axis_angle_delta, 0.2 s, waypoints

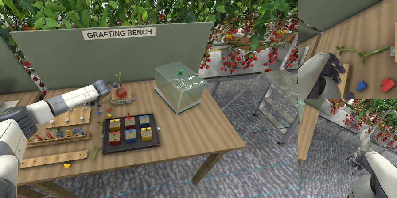R 393 -517 411, 0 0 -100, 100 0 0, 96, tips 15 -12 123, 21 106 124, 4 106 125, -13 107 122, -28 104 102. L 573 464 46, -16 7 -98, -44 -90 0, 27, tips 16 -18 107, 16 -76 107, 6 -44 74, -10 -41 66, -21 -39 60. Base. Head 15 45. Camera 128 21 664, 68 18 -71, 26 -97 0

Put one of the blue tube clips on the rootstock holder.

right position: 0.0 0.0 0.0
left position: -0.1 -0.1 -0.7; rotation: 0.00 0.00 -1.00 2.5; gripper: 2.2; thumb: 0.1 -0.5 0.0; index: 0.1 0.5 0.0; middle: 0.0 0.0 -0.1; ring: 0.0 0.0 0.0; little: 0.0 0.0 0.0
base: 0.0 0.0 0.0
